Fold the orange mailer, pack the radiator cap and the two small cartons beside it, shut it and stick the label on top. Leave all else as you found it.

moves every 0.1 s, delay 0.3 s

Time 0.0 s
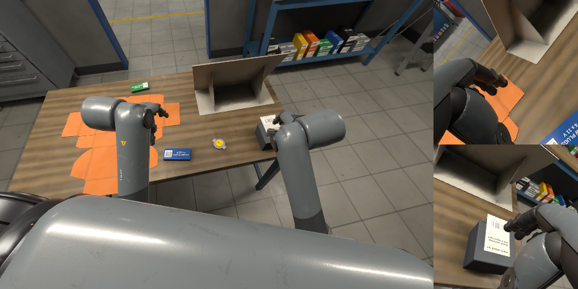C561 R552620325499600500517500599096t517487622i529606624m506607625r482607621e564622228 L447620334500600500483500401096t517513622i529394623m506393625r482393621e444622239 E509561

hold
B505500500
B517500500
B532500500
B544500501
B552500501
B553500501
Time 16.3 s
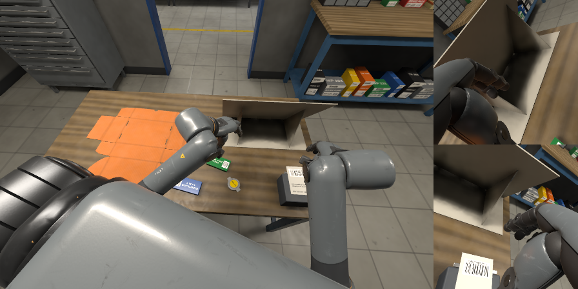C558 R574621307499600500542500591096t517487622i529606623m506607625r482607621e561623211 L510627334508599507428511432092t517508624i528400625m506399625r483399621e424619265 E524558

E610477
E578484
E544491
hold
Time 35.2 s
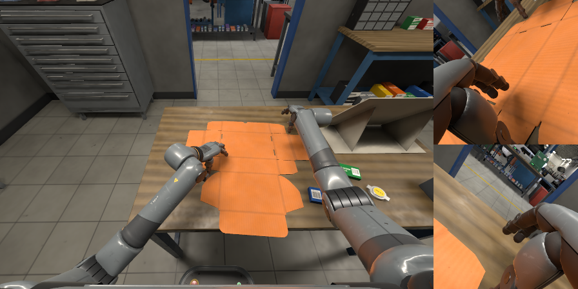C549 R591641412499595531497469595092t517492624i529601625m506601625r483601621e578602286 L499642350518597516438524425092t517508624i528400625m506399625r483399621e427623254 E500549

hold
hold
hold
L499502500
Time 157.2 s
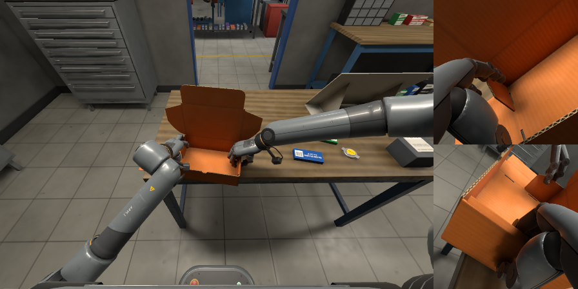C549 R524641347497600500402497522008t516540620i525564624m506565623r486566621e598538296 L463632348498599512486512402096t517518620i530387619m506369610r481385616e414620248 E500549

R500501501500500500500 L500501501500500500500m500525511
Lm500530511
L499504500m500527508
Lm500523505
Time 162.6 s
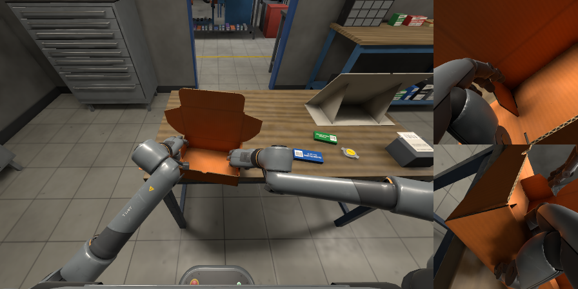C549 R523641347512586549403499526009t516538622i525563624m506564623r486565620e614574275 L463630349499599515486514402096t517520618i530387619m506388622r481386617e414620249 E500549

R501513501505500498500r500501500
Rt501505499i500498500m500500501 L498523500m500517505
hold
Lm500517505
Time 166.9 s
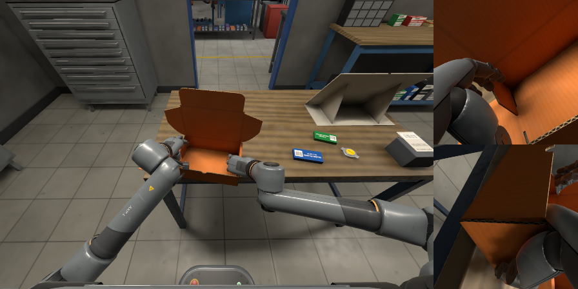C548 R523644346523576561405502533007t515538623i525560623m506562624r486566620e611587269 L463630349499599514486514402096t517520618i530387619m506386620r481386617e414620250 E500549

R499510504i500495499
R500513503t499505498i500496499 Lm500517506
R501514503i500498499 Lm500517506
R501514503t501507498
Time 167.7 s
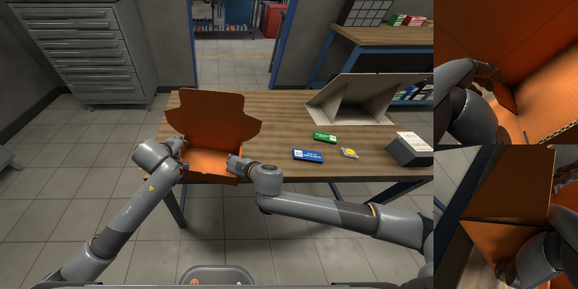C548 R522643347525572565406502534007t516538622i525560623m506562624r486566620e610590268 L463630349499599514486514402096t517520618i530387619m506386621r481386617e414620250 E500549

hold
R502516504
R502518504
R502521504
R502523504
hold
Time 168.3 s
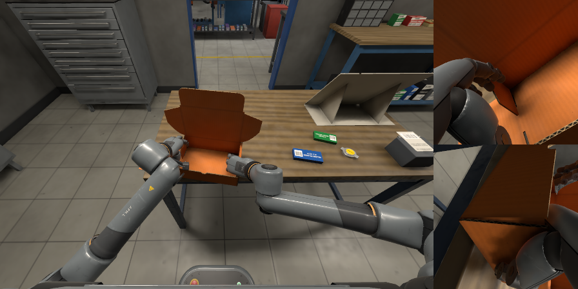C548 R522643347525572565406502534007t516538622i525560624m506562624r486566620e610590269 L463630349499599514486514402096t517520618i530387619m506386621r481386617e414620250 E500549

hold
hold
R501512503504499498500t504517494i499493497m500497498r500499500 L499517501492500500500
R500503501503498498500t506529486i499486494m500493497r500497500 L499512500494500500500m500519505
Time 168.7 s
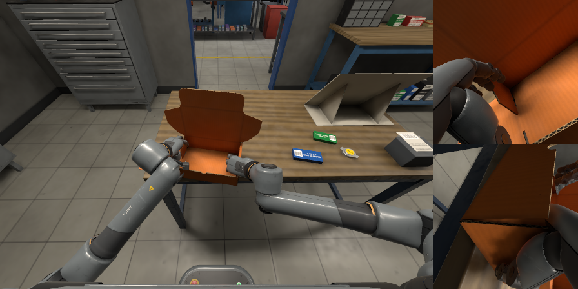C548 R522643347525573563406502534007t515537623i525559624m506562624r486566620e610589269 L463630349499599514486514402096t517520618i530387619m506385621r481386617e414620250 E500549

R500500501502497501500t508536480i498481492m500490496r500496499 L499510500494500500500
R500499501499495504500t508536480i498481492r500496499
R500498501497494506500r500496499
R500498501497494507500i498481491 Lm500516503
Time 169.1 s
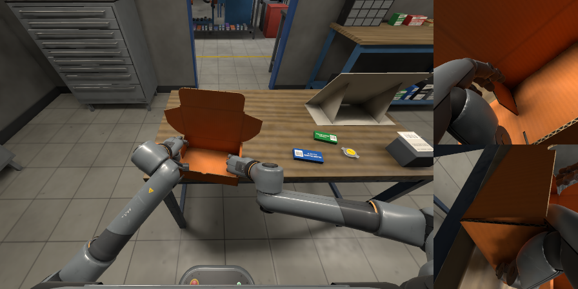C549 R523643345525574563406504533005t514539622i525559623m506561623r486565620e611588268 L463630347499599516486515402096t517520618i530387619m506386622r481386617e414620247 E500549

R500499501498495507500m500491496
R499499501498495507500
R499499501 Lm500515502
hold
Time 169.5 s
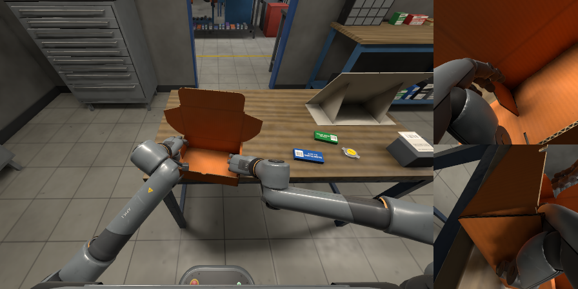C549 R523643345515579559404498527003t515540622i525558624m506561624r486562620e613583267 L463630347499599515486515402096t517520618i530387619m506387622r481386617e414620247 E500549

hold
hold
Lm500514503
hold
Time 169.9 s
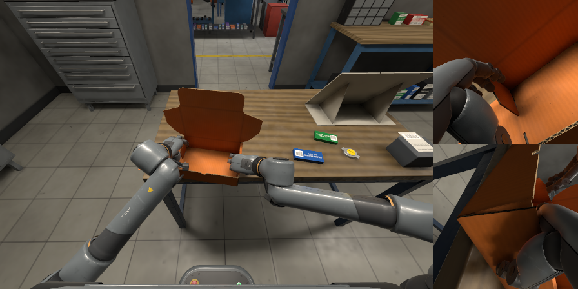C549 R523642345509581558403494524003t515540622i525558624m506560624r486562620e615581267 L463630347499599515486514402096t517520618i530387619m506387621r481386617e414620247 E500549

hold
R500500501500499501500t506530485i499485493m500493497r500498500
R500501502500500500500t505523490i499489495m500495498r500499500
R500502502501501498500t504517493i499492496m500496498r500500501 Lm500513503
R500504501502502497500t503514495i500493498m500497499
R499506500503502497500t503511496i500494498m500497499
R499507500504501498500t502510497i500494498m500498499r500498499
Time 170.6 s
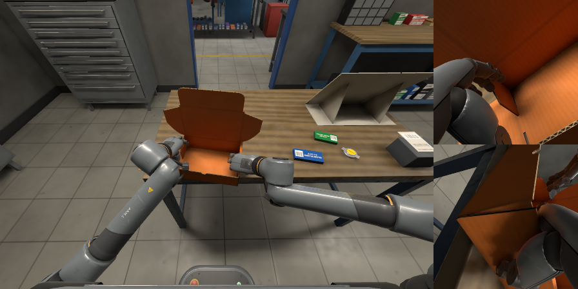C549 R523642345510581558403495524004t515540622i525559624m506561624r486563620e614581267 L463630347499599515486514402096t517520618i530387619m506387621r481386617e414620247 E500549

R500510500504501498500t502509497i500496498 Lm500513503
R500511500504500498500r500499500
R501511500t503509497i500498499m500499500
hold
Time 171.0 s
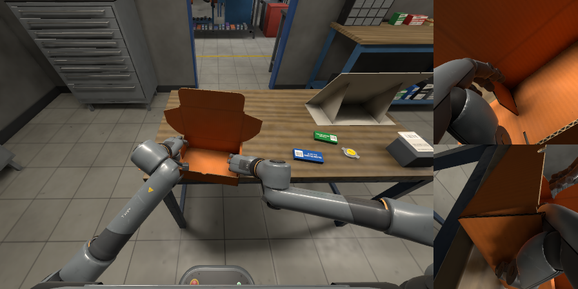C549 R523643346514578561404497526005t515538623i525559624m506561624r486563621e613584267 L463630347499599514486514402096t517520618i530387619m506386621r481386617e414620248 E500549

Rt503508498i500498500r500499500
hold
hold
R501515501r500499500
R501518501
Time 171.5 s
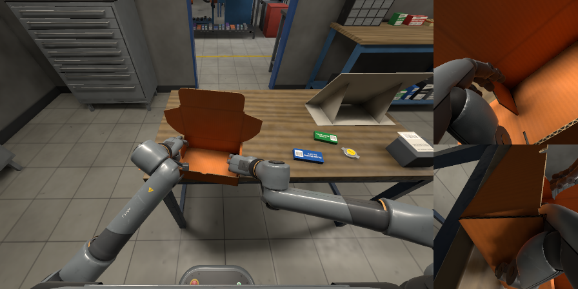C549 R522643346515577561404498527006t515537623i525559624m506561624r486562621e613585267 L463630347499599514486514402096t517520618i530387619m506386620r481386617e414620248 E500549

R502521500r500499500
R502523501i500499500
R503523501m500501500r500499500
Lm500505502
R504522502t504510497r500499500 Lm500501501
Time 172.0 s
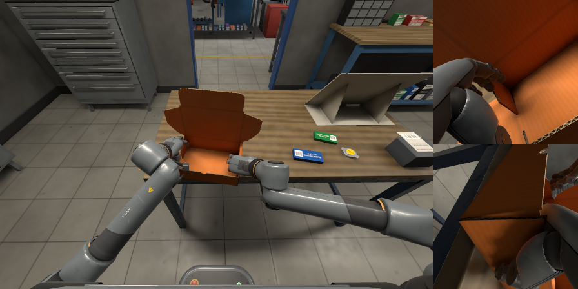C549 R522644346515578561404497526007t514536623i525558624m506560624r486561621e613585268 L463630347499599514486514402096t517520618i530387619m506387621r481386617e414620249 E500549

Lm500498501
Rr500499500 Lm500495501
Lm500492500
Rr500499500 Lm500490500
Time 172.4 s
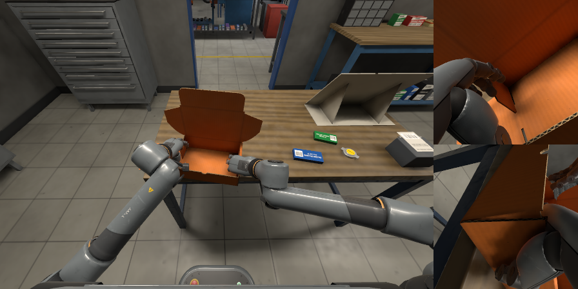C549 R522644346515579560404498526008t513535623i524558624m506561624r486561621e613585269 L463631347499599513486513402096t517520618i530387619m506397623r481386617e414620249 E500549

Rr500498499 Lm500489499
Lm500489498
Lm500489498
Lm500490498
Lm500491498
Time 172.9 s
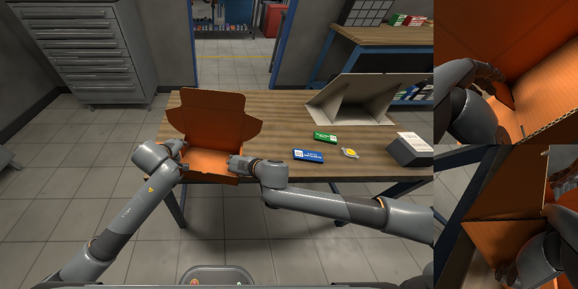C549 R522644346515579560404498527009t513534623i524558624m506561624r486560621e613585269 L463631347499599513486512402096t517520618i530387619m506393623r481386617e414620249 E500549

hold
Rr500501500
hold
hold
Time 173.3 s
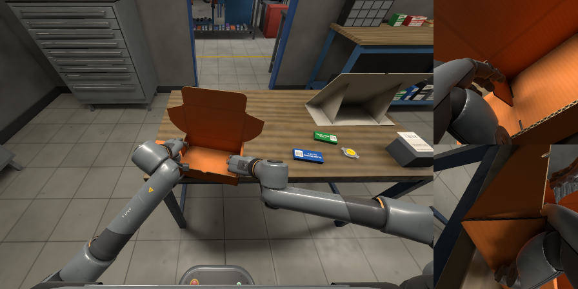C549 R522644346516579560404499527010t513533624i524557624m506561624r486559620e613585269 L463631347499599512486512402096t517520618i530387619m506386621r481386617e415620249 E500549

hold
Lm500496499
hold
hold
Lm500497499
hold
hold
hold
Lm500497500
Lm500498500
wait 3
Lm500498500
hold
R504521502t505515496i500499499m500499500 Lt500498501i500502501m500501501r500501501
R502513503505501500500t506527490i499492496m500495498r500499500 L500502502t500492504i499508504m500508504r501507504
R500506503504502499500t509539481i499485493m500491496r500497499 L500500500497500500500t500488505i499511505m500512504r501511504
Rt510540478i499484492m500492496r500496499 Lt500489504i499511504m500512503r501512503
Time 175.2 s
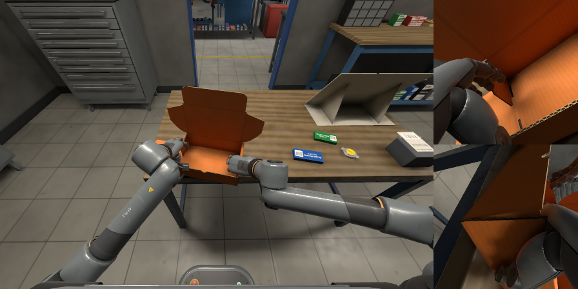C549 R522644346516579560404499527010t513533624i524557624m506561624r486559620e613585269 L463631347499599512486512402096t517520618i530387619m506385620r481386617e415620249 E500549

R499506502t509539478i499483492m500492497 Lt500492503i499509502m500511502r501510501
Li499509501m500510501r501511500
R499500501500500500500t509538479r500495498 L500501501500500500500t500496500m500513500r501510500
Lt500494500i500505500m500505500r500505500
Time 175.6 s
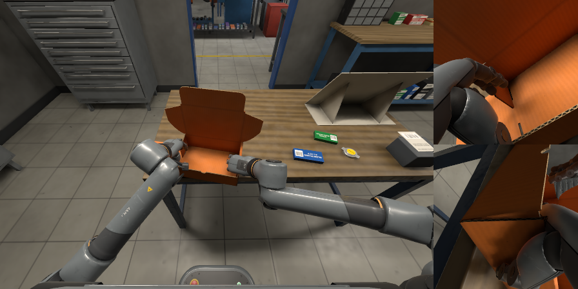C549 R522644345518579559404500530003t513537623i524556623m506558623r486559620e612586268 L463630345499599511486510402096t517510622i529397624m506395624r482397621e414620248 E500549

R500501502501500500500m500492496 Lt500491500i500504500m500505500r500503500
Lt500496500i500504500
Lt500496500
R501501499 L500500500t500495500i500502500m500502500
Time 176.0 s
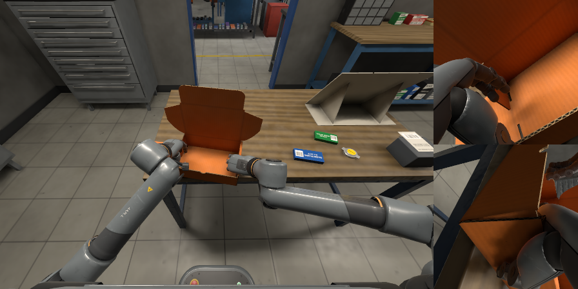C549 R522643345518580558405500530003t513538623i524556623m506558623r486560620e612585268 L463631345499599511486510402080t517504624i528406625m506408624r483408621e414620247 E500549

R501502499503500499500 L500499500501500500500t500486500i500507500m500504500
R502502498505500499500 L500495500503500500500t501478500i499512500m500506500r500505500
R501502498502499501500 L500486499t500502500i500498500m500499500r500501500
R500502500497498503500 L501477500501501500500t499509499r500499500
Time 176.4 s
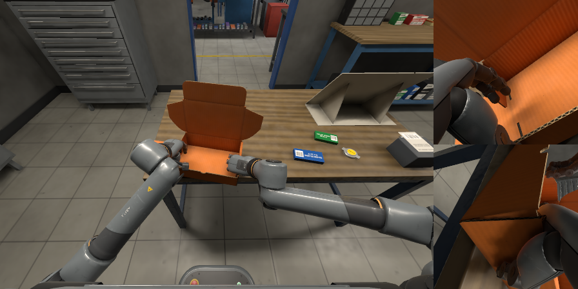C549 R522643345518579558405500530003t513538623i524556623m506558623r486560620e612585267 L463631345499599510486510402072t517498624i528410625m506410624r484409621e414620248 E500549

R500501501496498503500 L502476502500504500500t499514499
R501500501498498502500 L504479503500508500500t499508499
L507486502500512500500t500503500
L509492502500516499500t500498500
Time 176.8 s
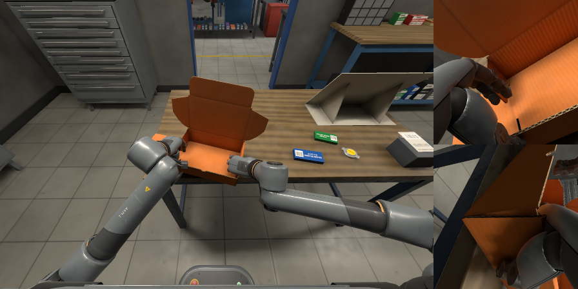C549 R522643344517579559404498529003t514538623i524557623m506558623r486558620e613586267 L463625345499599513485513402064t517493624i527412625m506412624r484411621e414620249 E500549

R499499500 L510495503500518499500
L510496504501518499500
L510496504501518499500
R500500500500500501500 L510496503500518499500
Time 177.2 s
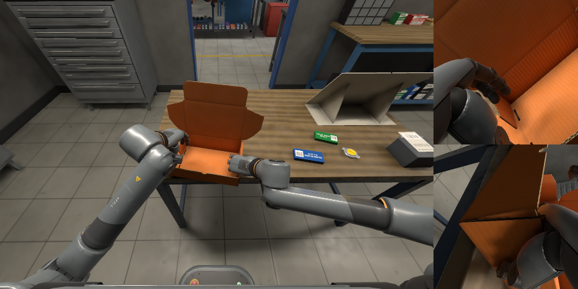C549 R522643344515580558404498528003t513538623i524556623m506558623r486560620e613584267 L466618346502599513468513406073t516499623i528410625m506410624r484410621e412618254 E500549

L511496503500518499500
L511495504500518499500
L512496504500518499500
L513498504501518499500
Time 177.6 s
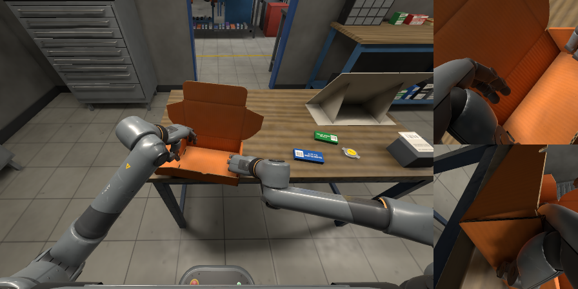C549 R522643344515580558404497528003t513538623i524556623m506558623r486560620e613584267 L471616348506599513444514419071t516497623i528410625m506410624r484410621e409615258 E500549

L515500504501518499500
L518501504500518499500
L519502505500518499500
L519502505500518499500
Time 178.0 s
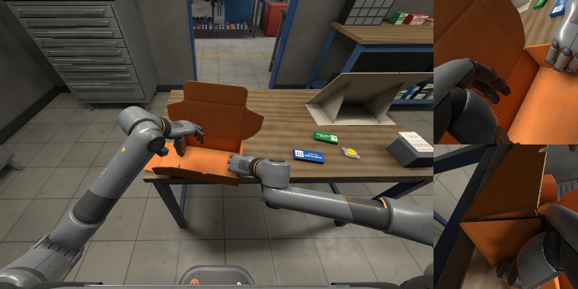C549 R522643344514580558404497528003t513538623i524556623m506558623r486560620e613584266 L477614349510599511423515438071t516497623i528410625m506410624r484410621e408611265 E500549

L519502504501518499500
L519502504501518499500
L519502504500518499500
L519502504500518500500
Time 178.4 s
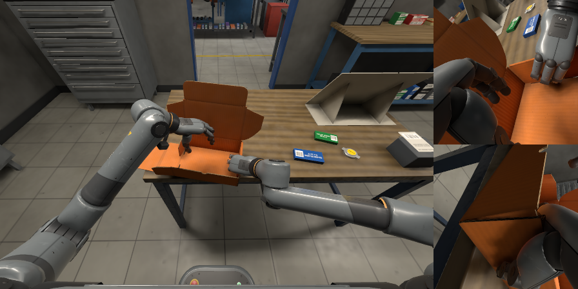C549 R522643344515580558404497528003t513538623i524556623m506558623r486560620e613584266 L485615351514599508409516462071t516497623i528410625m506410624r484410621e410608274 E500549

L520503504501518500500
L521504503501517499500
L524506501500513499500
L527508500500510500500
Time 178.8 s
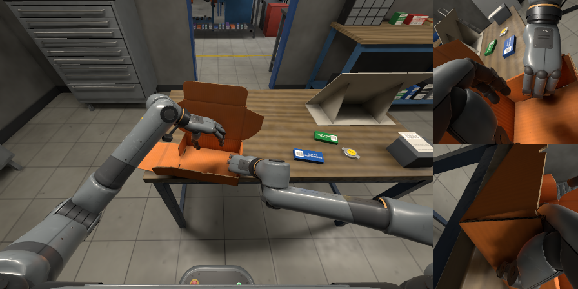C549 R522643344515580558404497528003t513538623i524556623m506558623r486560620e613584267 L494616353516599505402517489071t516497623i528410625m506410624r484410621e415604283 E500549

L529509499500508500500
Rt510537479i499481491r500496499 L528509498501507500500
L518506498501504499500
L506502499
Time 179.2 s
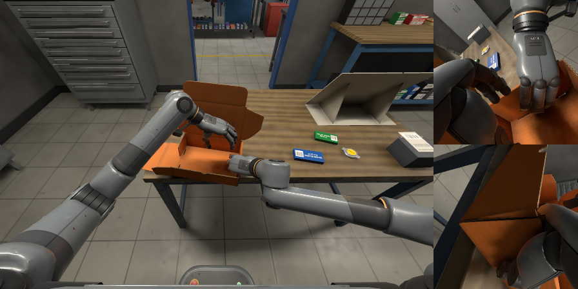C549 R522643344515580558404497528003t513538623i524556623m506558623r486560620e613584266 L505619353517598501402517510071t516497623i528410625m506410624r484410621e423601290 E500549

L500500499500500500500
hold
L499501500
L498504501498499500500
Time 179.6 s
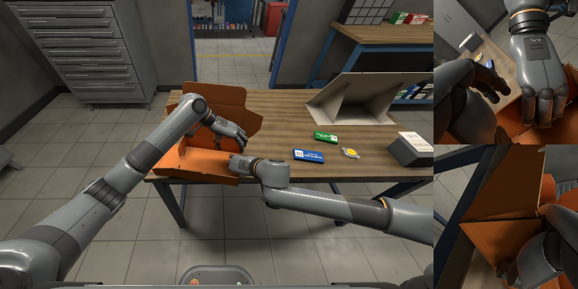C549 R522644344514581558404497528003t513538623i524556623m506558623r486560620e613584266 L513622353518598500403518517071t516497623i528410625m506410624r484410621e428601293 E500549

L497507501496498501500
L497508501497498501500
L499507500
L500506500
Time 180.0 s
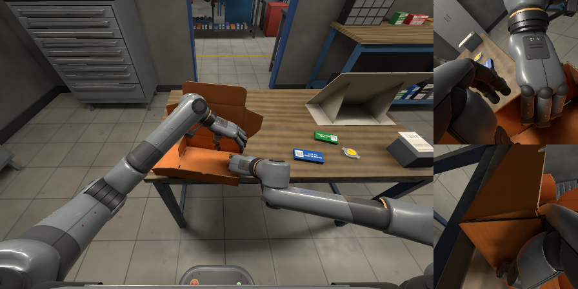C549 R522644344514580558404497528003t513538623i524556623m506558623r486560620e613584267 L512622353518598500403517516071t516497623i528410625m506410624r484410621e428601293 E500549

L500505500
L500504500
L500504499
hold
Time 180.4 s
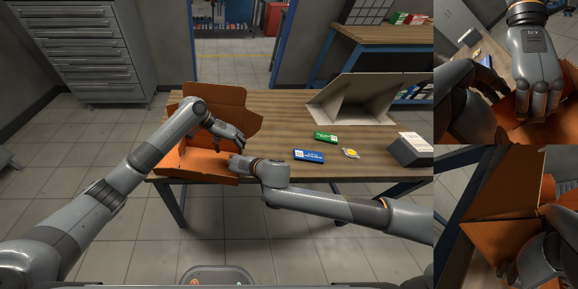C549 R522644344514580558404497528003t513538623i524556623m506558623r486560620e613584266 L512625353517599497402517514071t516497623i528410625m506410624r484410621e428601292 E500549

Li500501500
hold
hold
Rt509535482i499483492m500493497 L501504499
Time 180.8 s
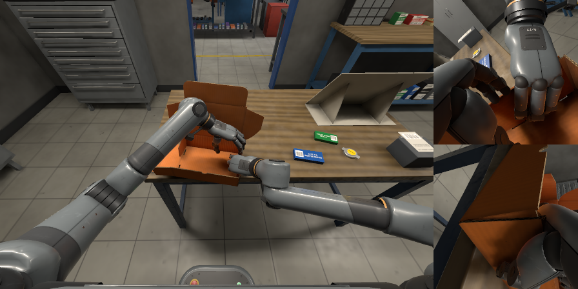C549 R522644344514581557404497528003t513538623i524556623m506558623r486560620e613584267 L512626353518598497403518513071t516497623i528409625m506410624r484410621e428602292 E500549

Rt508529487i499487494m500495498 L501506499i500502500
Rt507522492i499491497m500497499r500497499 L501508499
R499499500t506518494i499493498r500498499 L500510499
Rt505516495i500495498m500499500r500499500 L500511499
Rt504514496 L500513499
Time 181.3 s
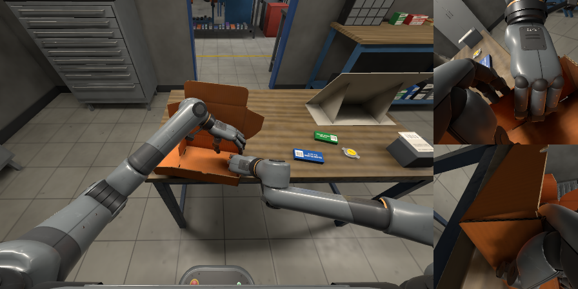C549 R522644345514581558404497528004t514537623i524556623m506558623r486560620e613584267 L512626353518598497403518514071t516497623i528410624m506410624r484410621e428602292 E500549

Rt504513496i500496498 L500514499i500504501
Rt504512497i500497499m500500499 L499515499i499505501
Rt504511497 L499516500i499506501
R498500500500500500500t503510497 L499516500i499508502
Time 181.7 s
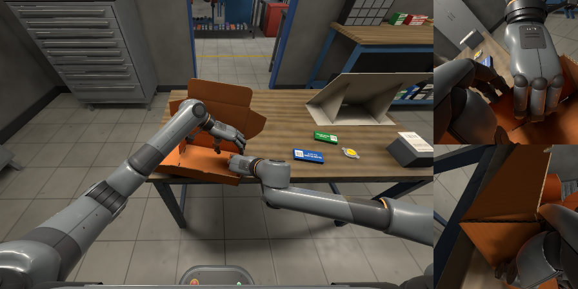C549 R523644345514580558404497528005t514536624i524557623m506559623r486560621e613584267 L512627354520598497403520513072t516497623i528407624m506410624r484410621e429602292 E500549

Rm500500501 Li499509502
L500515499500500505500i499510502
Rt502509497 Li499511501
Ri500497499 Li499512501
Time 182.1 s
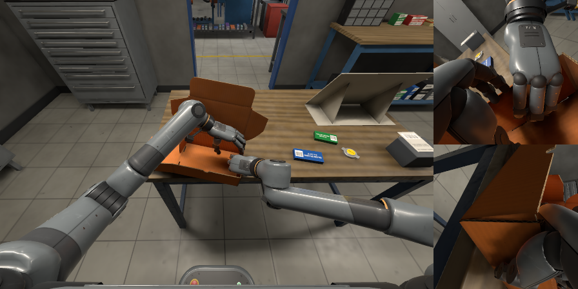C549 R523644345514580558404496527006t515536624i524558623m506559623r486559621e614584267 L512628354521598497403522514073t516497623i528405624m506410624r484410621e429602292 E500549

Li499513501
hold
L498516500i499513501
L497516500i499514501
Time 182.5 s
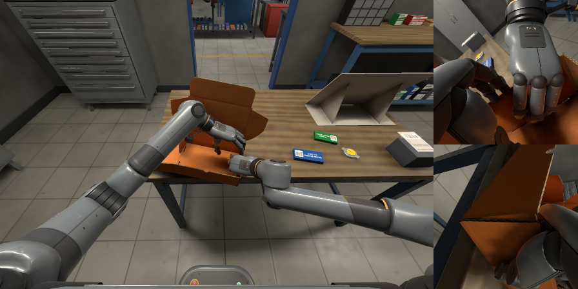C549 R523643345513580558404496527006t514536624i524558623m506560624r486559621e614584267 L513627354522597496403522513072t516497623i528406624m506410624r484410621e429603292 E500549

L495516501
Rt502509498 L494516501i499515501
L493516501
Rt501509498 L494518501i498516501
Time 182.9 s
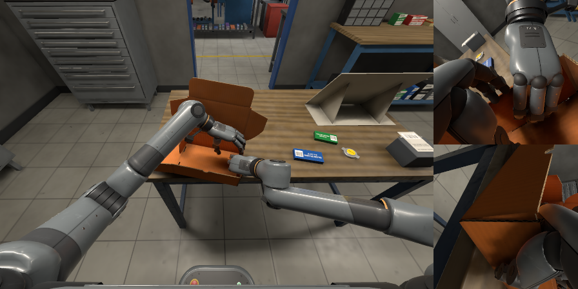C549 R523643345514580558404496527006t514536624i524558623m506560624r486559621e614584267 L512628354522597496404522514072t516497623i528407624m506410624r484410621e429603292 E500549

R500500501 L496519500i498517501
L497520500
L497521500i498519501
L497522500i498520501
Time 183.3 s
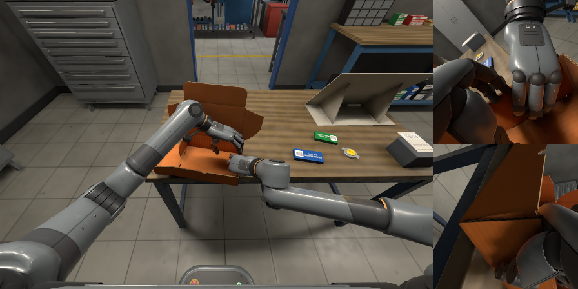C549 R522643345514580558404497528006t514536624i524558623m506560624r486560621e614584267 L511628354523597496404523514072t516497623i528406624m506410624r484410621e428603292 E500549

L497523500i498521501
Li498522501
Rt501508497 Li498524501
L498522500i498525501
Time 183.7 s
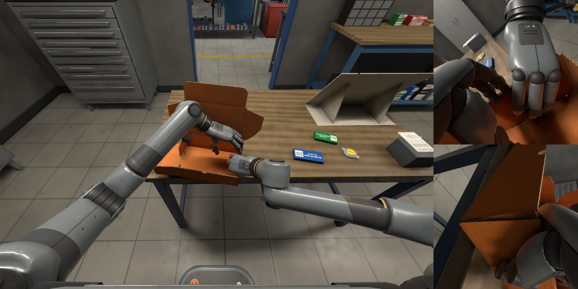C549 R523643345514580558404497528006t514536624i524558623m506560624r486560621e614584267 L511628354524597496404524513073t516497623i528405624m506410624r484410621e428603292 E500549

R500500501 Li498526500
Li497527500
Rt501509498i500496499 Li497528500
Rt502513496i500494498m500498499 L497519500501500508500t500496500i498516501m500503500r500503500
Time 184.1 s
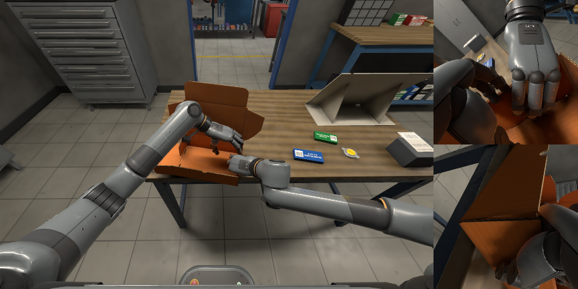C549 R523643345514580558404497528006t513536624i524558623m506560624r486560621e614584267 L511628354524597496404525513073t516497623i528405625m506410624r484410621e428603292 E500549

R501500500t504525490i499487495m500494498r500496499 L497502499500500505500t500494500i499509500m500505500r500505500
R501500500501500500500t507537481i498480491m500490496r501493498 L495484497500500501500t500494500i499506500m500505500r500505500
Rt507538479i498479489m500490495r501492497 L491474495
Rt508538479m500490495 L484473490t500499500i500501500m500501500r500502500
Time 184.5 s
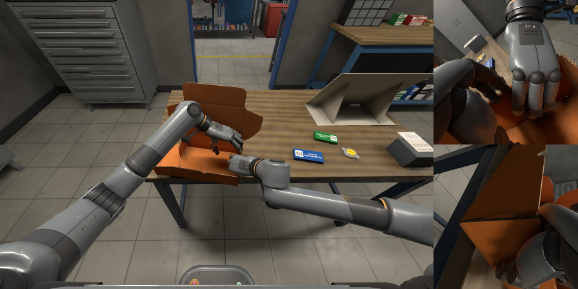C549 R522643345514580558404497528005t513537623i524557624m506560624r486561621e613584267 L510628354524597495404525513070t517495623i528407625m506412624r484411621e428603291 E500549

R500500498 L472479484501500501500t500495500i500503500m500501500
Ri498479490 L461483479t500499500i500502500e473507479
R502500500500498500500 L456490474499497498500i500502500
R504500500500496500500 L455495471499493497500t500502500
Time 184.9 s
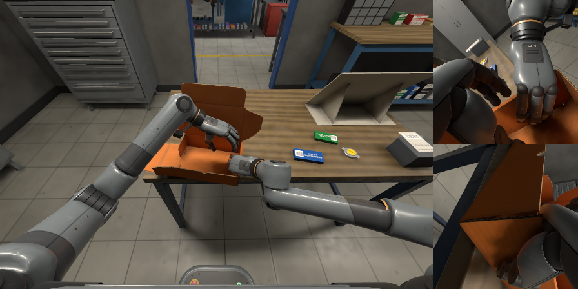C549 R522643344514580559404497528003t512538623i524556623m506559624r486560621e613584266 L505618350524597496404525513060t517491623i527414625m506415624r484415621e423602290 E500549

R504500499501495500500 L455498469500492497500
R504500498501495500500 L455500469500492496500
R505500499500496500500 L455501469499492496500
R505500500500496500500 L456502469499492496500
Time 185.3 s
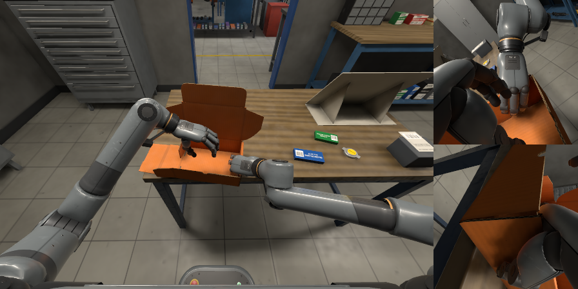C549 R524643344512580559403497524003t513538623i524556623m506559624r486560621e615582265 L485614339527596499404527507057t517490623i527416625m506416625r484416621e410606276 E500549

R504500500500495500500 L458507468499492497500e488504443
R504500499500495500500 L460513468500493497500e494503442
R504500499500495500500 L462518467500495498500e499500443
R504500499500495500500 L462522467499495498500
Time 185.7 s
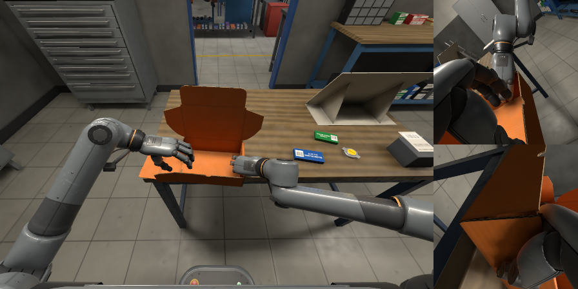C549 R526643344508580560402497517003t513538623i524557623m506559624r486560621e616579265 L466614325533594503406533495058t517490623i527416625m506416625r484416621e398609253 E500549

R504500499500495500500 L463523466499495498500
R504500500500495500500 L466522468500496498500
L479514481500498499500
L492505494
